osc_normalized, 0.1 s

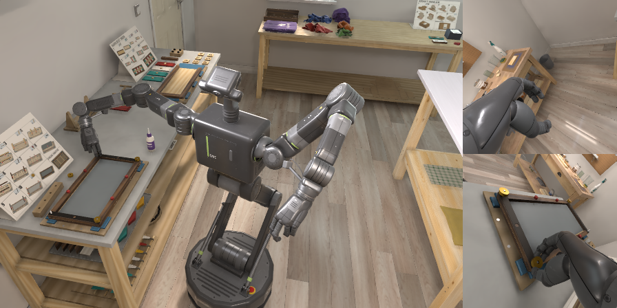R 201 -661 58, -1 0 -100, 54 84 -1, 18, tips 14 31 124, 24 64 125, 6 63 124, -10 40 65, -21 39 59. L 332 393 271, 0 0 -100, -95 30 0, 46, tips 15 -16 124, 24 -77 125, 6 -77 125, -10 -40 66, -22 -39 60. Base. Camera 1015 607 1119, -68 -40 -62, -52 85 1

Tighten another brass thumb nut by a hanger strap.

[-0.004, 0.001, 0.002, -0.004, -0.003, -0.313, 0.97, 0.005, 0.016, -0.011, -0.001, -0.008, -0.004, 0.000, -0.009, -0.006, 0.000, 0.000, -0.010, 0.001, 0.000, -0.009, -0.002, -0.001, 0.001, 0.000, 0.000, 0.000, 0.04, 0.000, 0.000, 0.000, 0.000, 0.000, 0.000, 0.000, 0.000, 0.000, 0.000, 0.000, 0.000, 0.000, 0.000, 0.000, 0.000, 0.000, 0.000]
